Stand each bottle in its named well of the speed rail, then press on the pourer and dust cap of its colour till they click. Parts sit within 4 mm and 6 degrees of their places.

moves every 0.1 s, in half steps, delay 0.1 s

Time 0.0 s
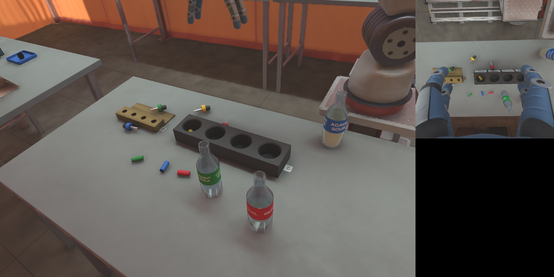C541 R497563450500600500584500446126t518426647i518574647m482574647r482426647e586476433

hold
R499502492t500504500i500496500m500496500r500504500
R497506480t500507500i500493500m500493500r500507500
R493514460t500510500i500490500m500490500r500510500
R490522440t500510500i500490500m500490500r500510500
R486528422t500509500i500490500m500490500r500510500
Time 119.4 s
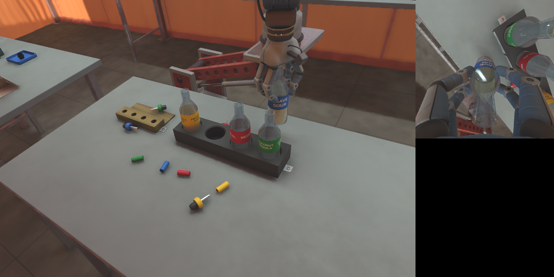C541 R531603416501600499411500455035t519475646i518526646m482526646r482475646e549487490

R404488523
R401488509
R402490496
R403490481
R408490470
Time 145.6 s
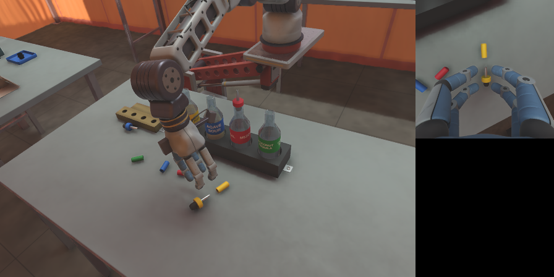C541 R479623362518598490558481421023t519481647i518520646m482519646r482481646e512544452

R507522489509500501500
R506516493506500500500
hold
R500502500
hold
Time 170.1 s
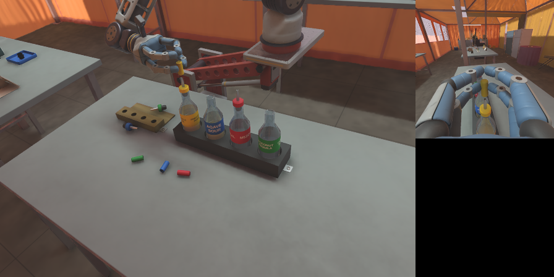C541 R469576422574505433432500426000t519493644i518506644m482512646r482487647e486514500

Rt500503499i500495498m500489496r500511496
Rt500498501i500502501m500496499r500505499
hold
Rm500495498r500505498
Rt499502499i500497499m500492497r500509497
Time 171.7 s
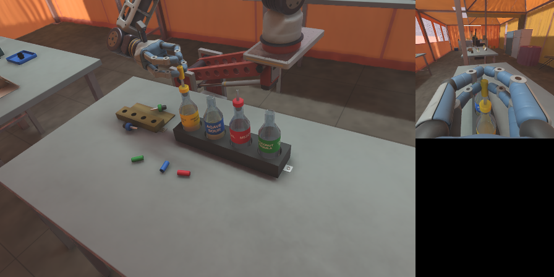C541 R469580422574504433432500426000t518493644i518505644m482512646r482487646e485516499

R500524500t500500501i500499500m500493498r500507498
R500522500t500498501i500502501m500495499r500504499
R500518500
R500512500m500495498r500505498
Rt500505498i500494497m500488495r500511495
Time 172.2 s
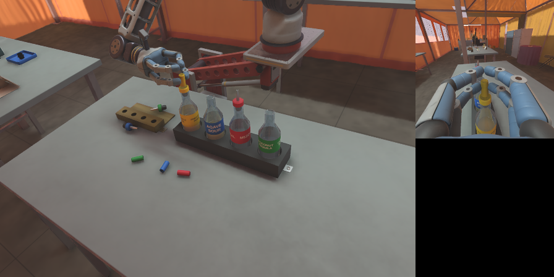C541 R469586422574504433432500426000t518492645i518507645m482513647r482486647e483519498

Rt500510496i500486493m500481491r500518492
Rt500511495i500485492m500480490r500520491
Rt500504499i500493498m500488495r500512496
Rt500499501i500501501m500495499r500505499
Rt500498501i500502501m500496499r500504499
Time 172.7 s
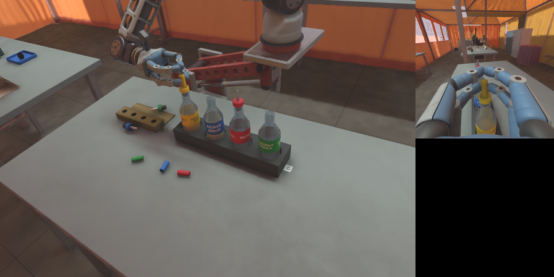C541 R469586422574504433432500426000t518494645i518505644m482512646r482487646e483520498

Rt500493501i500507501m500501499r500500499
Rt500488501i500513502m500505500r500496500
Rt500487501i500514502m500507500r500494500
Ri500510501m500507500r500494500
Rm500504500r500497500
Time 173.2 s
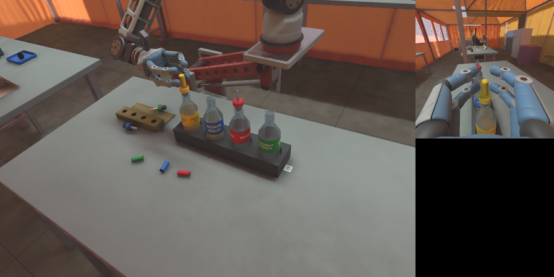C541 R469586422574504433432500426025t518479647i518520647m482518647r482481647e483520498

Rt500499500
Rt500501500
R500494500497500499500i500499500
R500482500496500495500
R500472500496500495500t500501500
R500468500
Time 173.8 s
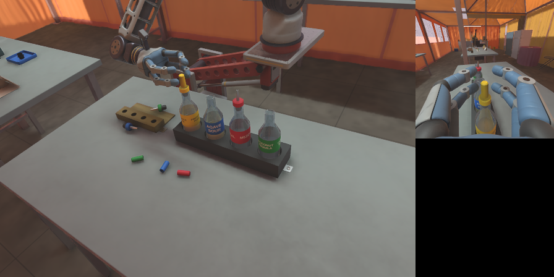C541 R469584422574502433433500426026t518479647i518521647m482520647r482480647e483519498

R503472503
R510480509
R515488516
R517498517
R513504512
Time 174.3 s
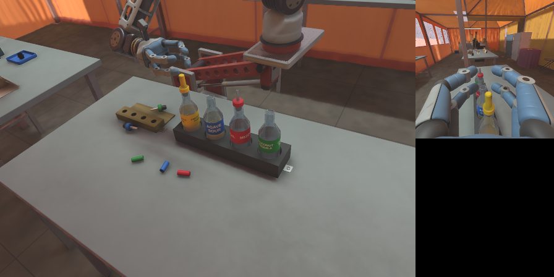C541 R471578424574500432432500426025t518480647i518520647m482520647r482480647e486515500

R507508506
R503510501
R500514500
R500516500
R500518500
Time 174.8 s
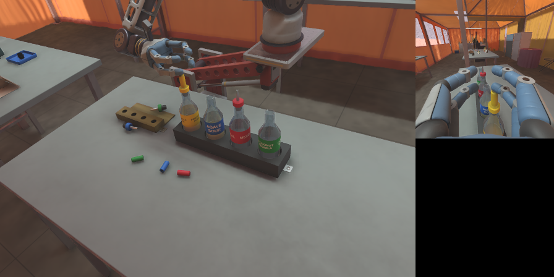C541 R473580426574500432432500426025t518480647i518520647m482520647r482480647e486515500

R500520500
R502526499
R502528499
hold
hold
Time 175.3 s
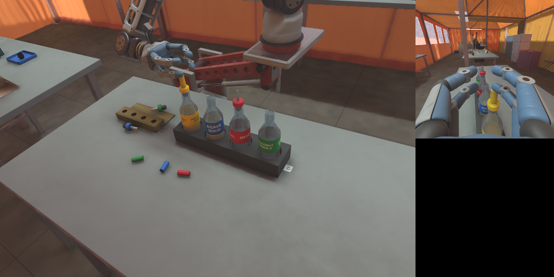C541 R472582426574499432432497426025t518480647i518520647m482520647r482480647e485516500

R502512499
R502498499
R502488499
R499480498
R492480490
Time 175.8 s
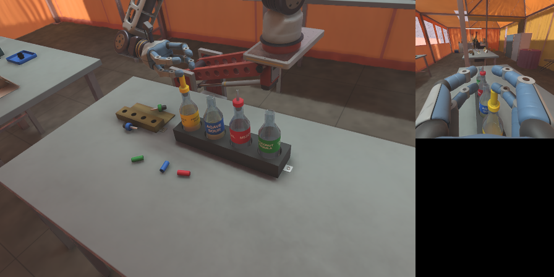C541 R473580426574500432432499426025t518480647i518520647m482520647r482480647e486514501

R484490485
R484502485
R487508488
R493516492
R497526497
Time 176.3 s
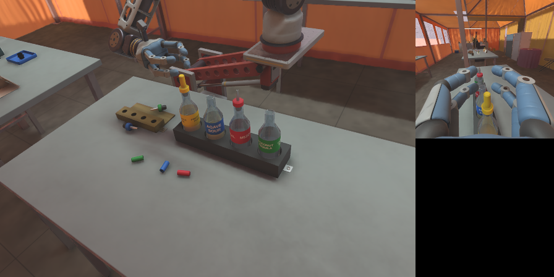C541 R469579423574500433433500426025t518480647i518520647m482520647r482480647e484517499

R500528500
R500526500
R500516500
hold
hold
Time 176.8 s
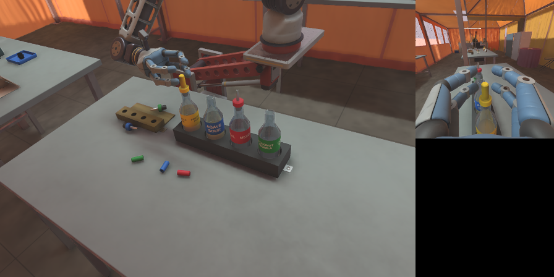C541 R469585423574500432432500426025t518480647i518520647m482520647r482480647e482520498

Rt500503500i500496500m500496500r500503500
Rt500505500i500494500m500495500r500505500
Rt500505500m500495500
Rt500505500i500494500m500495500r500505500
Rt500505500i500494500m500495500r500505500
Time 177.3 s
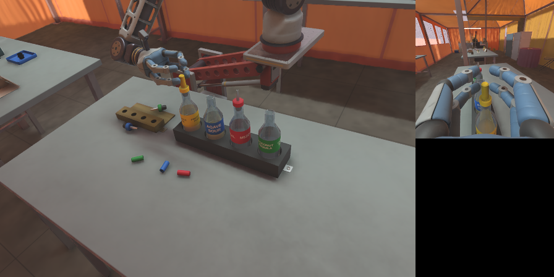C541 R469585423574500432432500426014t518485647i518515647m482516647r482484647e482520498

Rt500505500i500494500m500495500r500505500
Rt500505500i500494500m500499500r500501500
Rt500505500i500494499m500500499r500500499
Rt500505500i500495499r500500499
Rt500501500i500498499m500496499r500503499
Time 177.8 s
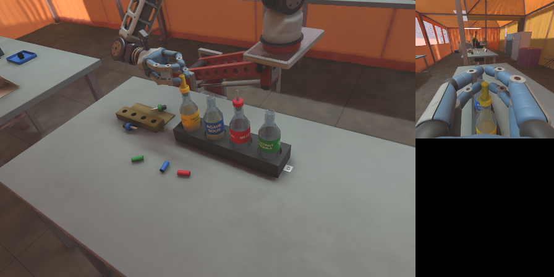C541 R469585423574500432432500426000t518492647i518507647m482514647r482486647e482520498

Rt500503498i500493497m500490497r500509497
Rm500491497
Rt500507496i500489494m500486494r500513495
Rt500502499i500496498m500494498r500506498
Rm500494498
R500498500
R500494500
R500492500
R500490500
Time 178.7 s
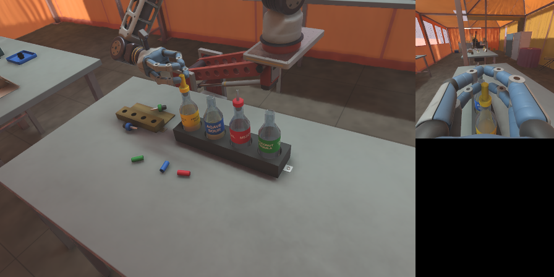C541 R469584423574500432432500426000t518493646i518505646m482513647r482487647e483519498

R500492500
Rt500502499i500497499
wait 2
R500502500
R500506500
R500506500
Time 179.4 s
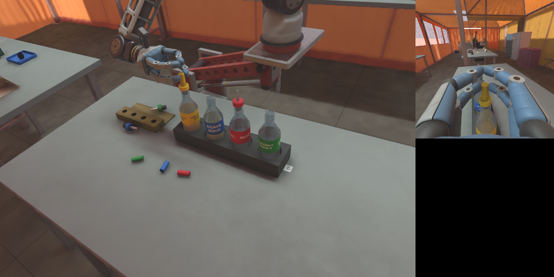C541 R469583423574500432432500426000t518493646i518506646m482513647r482487647e483519498

R500506500
Rt500498500i500501500m500497499r500503499
Rt500491500i500510500m500504499r500496499
Rt500487501i500515501m500508500r500492500
Ri500514501m500508500r500492500
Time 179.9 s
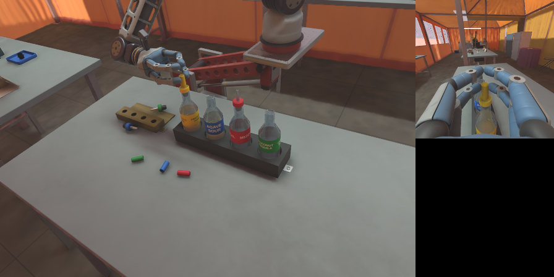C541 R469585422574500432432500426002t518490646i518507646m482514647r482486647e482520498

Rt500494500
Ri500504500
hold
hold
hold
R490500508
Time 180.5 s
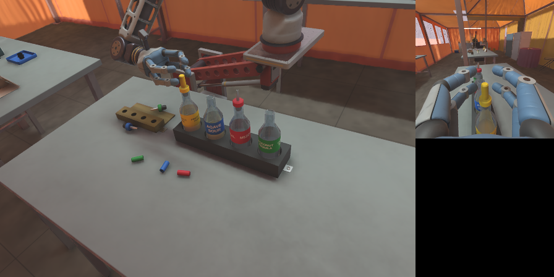C541 R469585422574500432432500426027t518479646i518521647m482522647r482478647e483520498

R480502514501500502500
R471506513505496507500
R469510507509494512500
R469514492512492521500
R473518478516490526500
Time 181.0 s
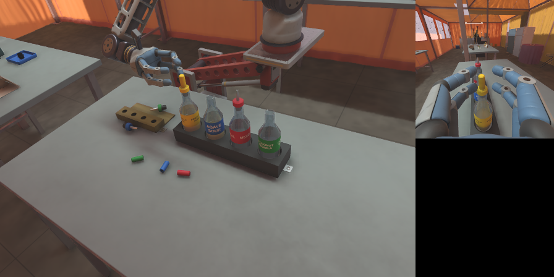C541 R462587424576511436435498424027t518479646i518522647m482522647r482478647e480522499

R479520467519488529500
R482520464520488531500
R485520461518490532500
R485522459518490532500
R488522457518490532500
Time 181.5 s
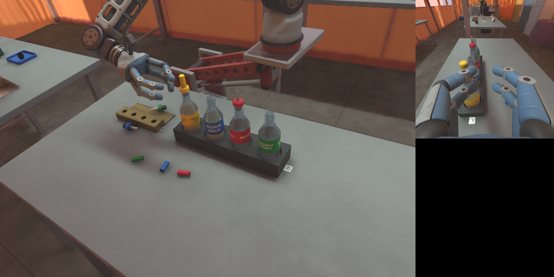C541 R457593415574542448445495417027t518479646i518522647m482522647r482478647e482525492

R492522456519492533500
R496522455519494533500
R499524451519492533500
R503526452518492532500
R510528452518492532500
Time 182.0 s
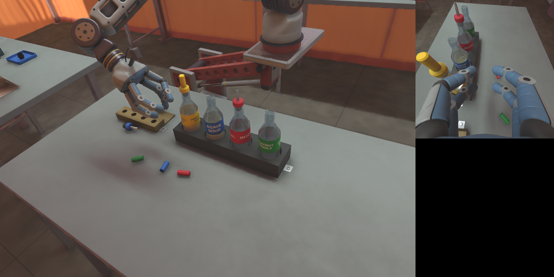C541 R456601403561570463453494412027t518479646i518522647m482522647r482478647e487527482

R513532455519494533500
R517536455519494533500
R520538456519492533500
R524542457519492533500
R528544460516490532500
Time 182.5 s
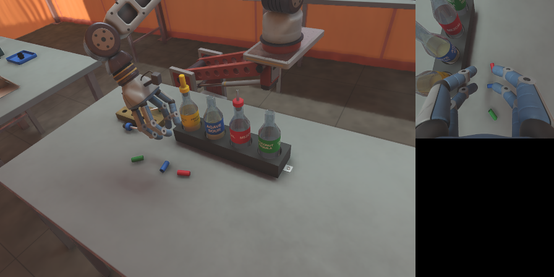C541 R459610393541589479460497408027t518479646i518522647m482522647r482478647e494529473

R529546463514490533500
R530550465515490535500
R530550467514488533500
R530550472513488529500
R528546477511488528500
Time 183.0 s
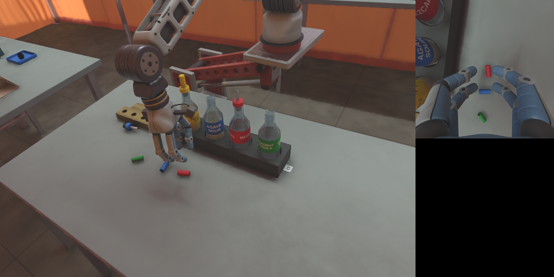C541 R467624383511599496471499404027t518479646i518522647m482522647r482478647e508532461

R523534483506490521500
R515522488503494514500
hold
R501504497501498502500
R500500500
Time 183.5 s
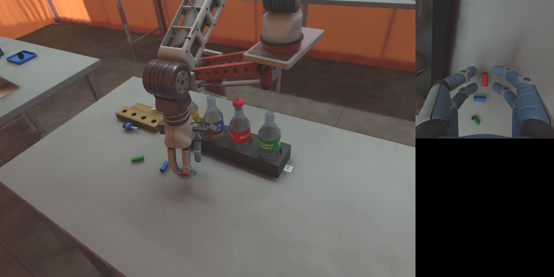C541 R470630380500600499476499403027t518479646i518522647m482522647r482478647e513532457

R502500499
hold
hold
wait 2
R498514501
R498528501
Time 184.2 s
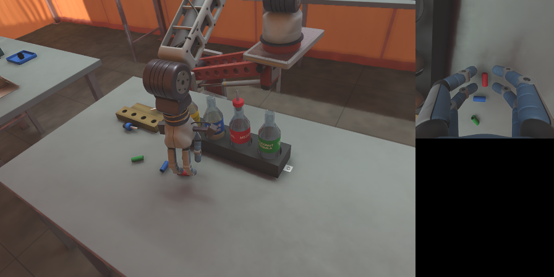C541 R470630380500600499477499403027t518479646i518522647m482522647r482478647e513532457

R500538500503502501500
R500538500
R500530500500500500500
R498518501
hold
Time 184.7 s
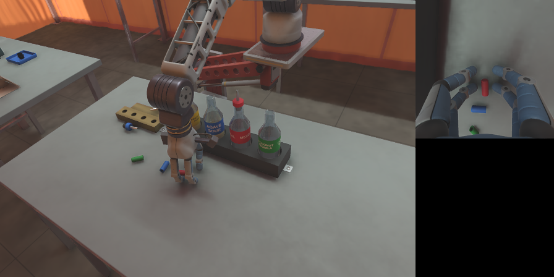C541 R470638380500600500476500403026t518479646i518521647m482522647r482478647e512537455

hold
Rt500501500i500499500m500499500r500502500
Rt500505500i500495500m500495500r500505500
hold
Rt500504500m500495500r500505500
Rt500504500i500496500m500495500r500505500
Rt500504500i500496500m500495500
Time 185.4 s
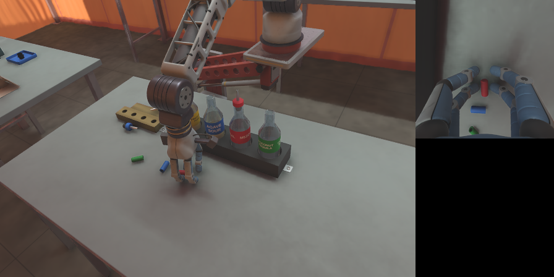C541 R470638380499600500476500403017t518484646i518517646m482516646r482483646e512537455

Rt500504500i500496500m500495500r500504500
Rt500504500i500496500m500495500r500505500
Rt500504500i500496500m500501500r500499500
Rt500504500i500496500m500501500r500499500
Rt500504500i500496500
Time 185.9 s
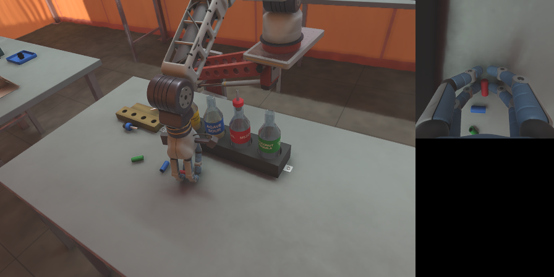C541 R470638380499600500476500403005t518490646i518511646m482514647r482485647e512537455

Rt500504500i500496500
Rt500504500i500496500
Rt500501500i500498500m500499500r500501500
Rt500504498i500493497m500492497r500508497
Rt500509495i500486493m500485494r500516494
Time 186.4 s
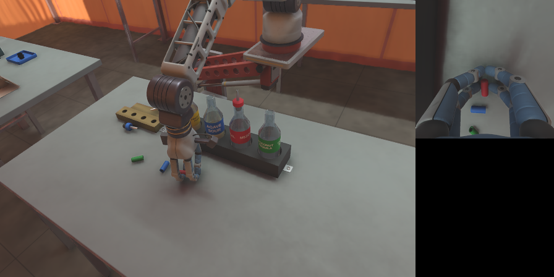C541 R470638380500600500476500403000t518494647i518508647m482514647r482485647e512537455

Rt500512493i500481490m500480491r500520491
R501496502
R503486501
R500470500i500483491
R500462500
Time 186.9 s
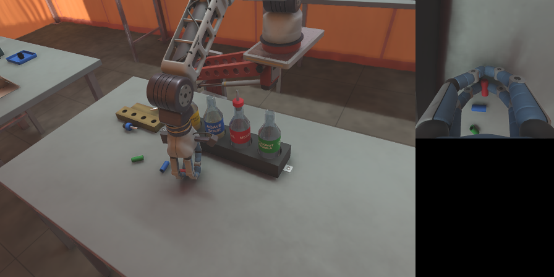C541 R470636380500600500476500403000t518495645i518506646m482512646r482487646e512536456

R500466500
R500476500
R500488500
Rt500505498i500492496m500491496r500509497
Rt500500499i500499499m500497499r500503499
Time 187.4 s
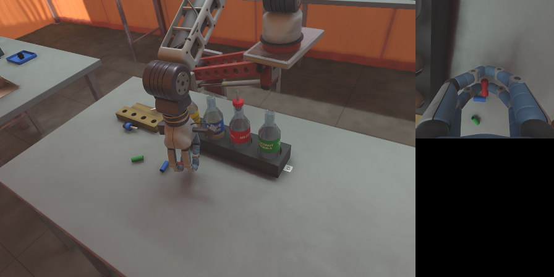C541 R470630381500600500476500403000t518495645i518506646m482512646r482487646e513533457

Rr500503499
Rt500500499
R500498500
R500486500
R500474500498504501500
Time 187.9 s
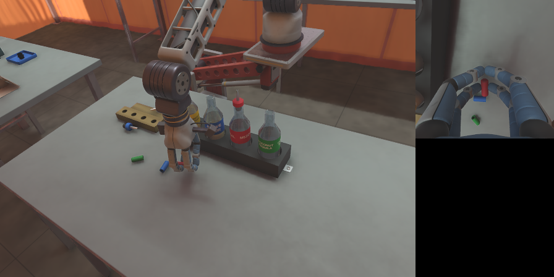C541 R470629381500600500476500403000t518493645i518507645m482513646r482486646e513532457

R498462505494510500500t500502500
R497456510492516501500
R494458513487522500500
R495466515485528499500i500497499
R494468519482534498500
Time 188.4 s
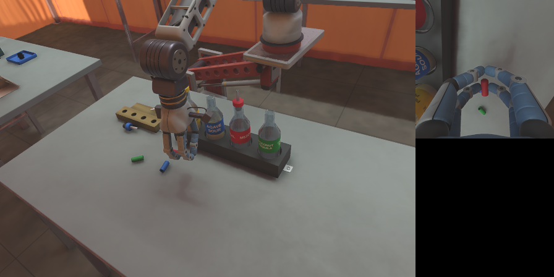C541 R469619383499600491460491409000t518494646i518507645m482513646r482486646e514522464

R496472518480534499500t500502499
R496472518481534501500
R497472520481534501500
R499472520480534499500
R499472520480534499500
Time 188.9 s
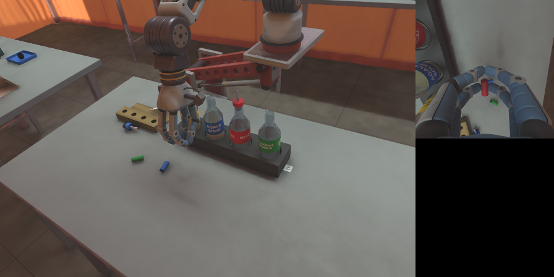C541 R468612387494597476436478426000t518494646i518507646m482513646r482486646e516511472

R503472518480532499500
R503470518480532499500
R504470518480532497500
R506470517480532497500
R509470518478532500500
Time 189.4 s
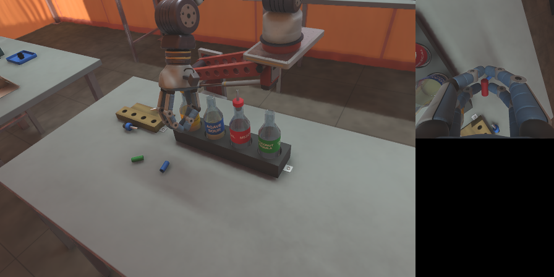C541 R468604391487591461417468454000t518494646i518507646m482513646r482486646e521500482

R511472517477530500500
R513472517476526505500
R514472514474522512500
R518470515475516518500
R521472516474510521500
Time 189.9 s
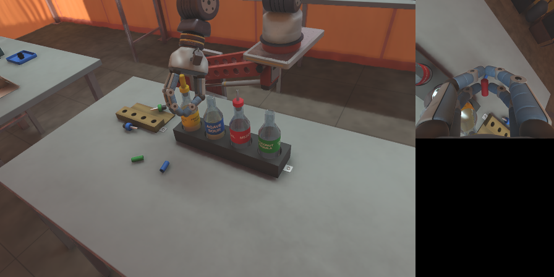C541 R472595396469577445412454485000t518494646i518507646m482513646r482486646e530489493

R523472515472508523500
R526472512472510521500
R528472511471514513500
R529474510470516505500
R531474510470518499500
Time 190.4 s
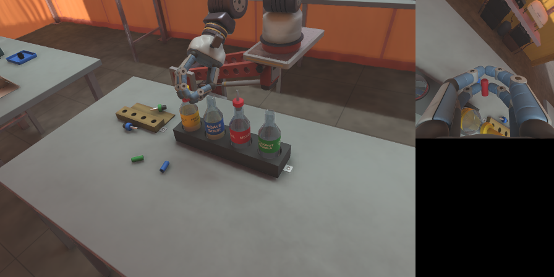C541 R478587399453555432419442509000t518494646i518507646m482513646r482486646e538484499

R533476507468520495500
R534478506467520493500
R537480503467518493500
R539482502467516491500
R539482500465516492500
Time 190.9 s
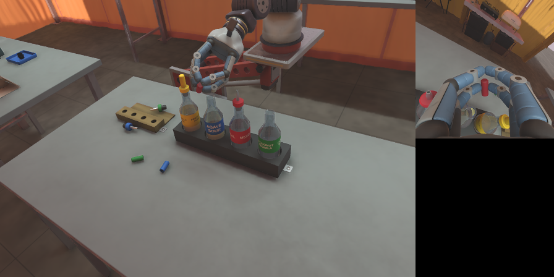C541 R488581400444538427420455539000t518494646i518507646m482513646r482486646e544483500

R539484500465516492500
R540486500465514492500
R540486500463512492500
R542488497463510492500
R541490495463510492500
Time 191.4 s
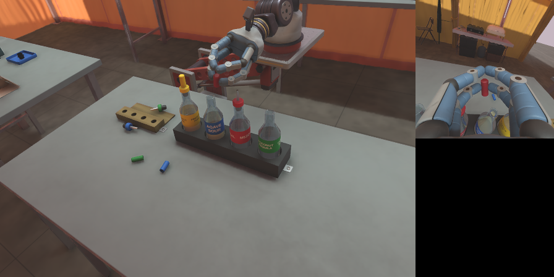C541 R498576400436518425423478560000t518494646i518507646m482513646r482486646e549485494

R541490495464508494500
R535498497469506497500
R529506498473504497500
R518510497482504498500
R510510498489502500500
